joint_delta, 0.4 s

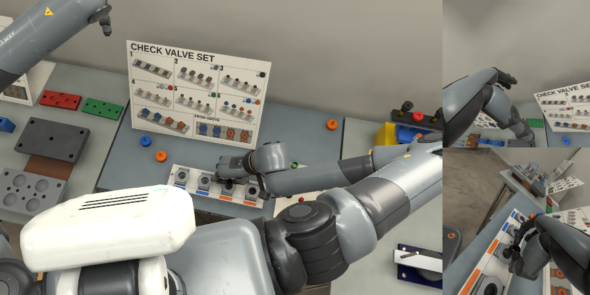R joints 39 84 -95 131 24 -15 25, 348 -166 66, 0 0 -100, 42 91 0, 6, tips 17 30 107, 25 60 109, 6 45 63, -14 43 57. L joints 84 46 -50 101 62 -97 65, 624 47 506, 0 0 -100, -100 0 0, 96, tips 17 13 122, 29 -106 123, 6 -107 125, -18 -107 121. Torso joints 797. Camera 24 -73 1032, 41 -9 -91, -21 -98 0

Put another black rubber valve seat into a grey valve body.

R455459523452465506511494t501505498i499494497m500500500r500500500 L500501500501500499501500
